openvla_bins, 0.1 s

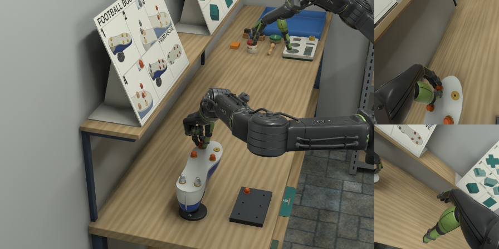R 274 -262 1900, 0 87 49, -92 -19 34, 96, tips 15 -12 123, 21 106 124, 4 106 125, -13 107 122, -28 104 102. L 46 56 1782, 0 87 48, 50 42 -75, 8, tips 16 -35 124, 24 -58 125, 6 -59 125, -10 -41 57, -21 -40 52. Base. Camera 1074, 0 -87 -49

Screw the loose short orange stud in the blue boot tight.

128 128 128 128 128 128 255 128 128 128 128 128 128 128 128 128 128 128 128 128 128 128 128 128 128 129 152 140 0 128 128 128 128 128 128 128 128 128 128 128 128 128 128 128 128 128 128
